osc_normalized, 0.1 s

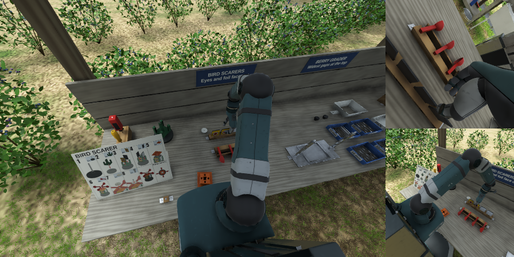R 528 -155 118, 24 26 -93, -95 -13 -28, 30, tips 15 24 124, 21 69 125, 4 69 125. Base. Camera 13 160 852, 59 -11 -80, -17 -98 0

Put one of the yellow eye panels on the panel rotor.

[0.004, -0.036, -0.019, -0.011, 0.034, -0.072, 0.37, 0.000, 0.000, 0.000, 0.000, 0.000, 0.000, 0.000, 0.000, 0.000, 0.000, 0.000, 0.000]
